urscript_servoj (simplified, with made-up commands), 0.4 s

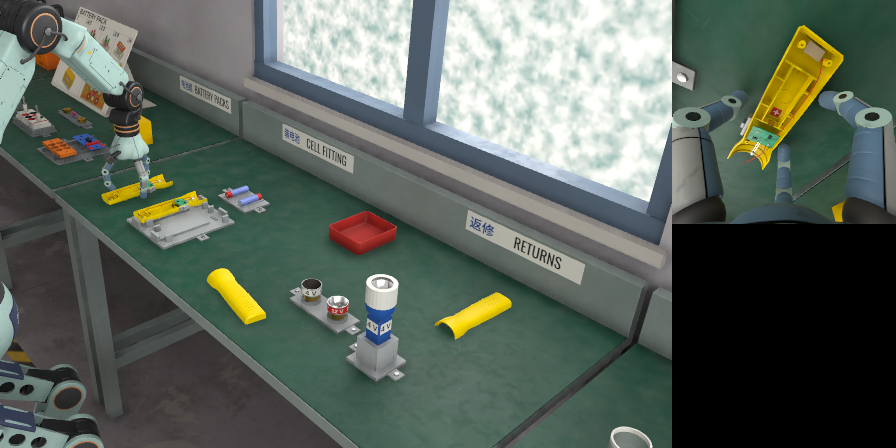R joints -33 24 104 -8 43 -64, 387 263 21, 0 0 -100, -21 98 0, 88, tips 0 -52 147, 45 26 147, -45 26 147. Torso joints 161. Base. Camera 4 -1458 866, 44 75 -49, 87 -49 4
servoj([-0.5735, 0.4126, 1.8119, -0.1464, 0.7582, -1.1133])
rq_move(97)
set_thumb([0.000, -0.052, 0.147])
set_index([0.045, 0.026, 0.147])
set_middle([-0.045, 0.026, 0.147])
set_torso([0.161])
set_base([0.000, 0.000, 0.0000])

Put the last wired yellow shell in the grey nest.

rq_move(141)
set_thumb([0.000, -0.039, 0.147])
set_index([0.034, 0.020, 0.147])
set_middle([-0.034, 0.020, 0.147])
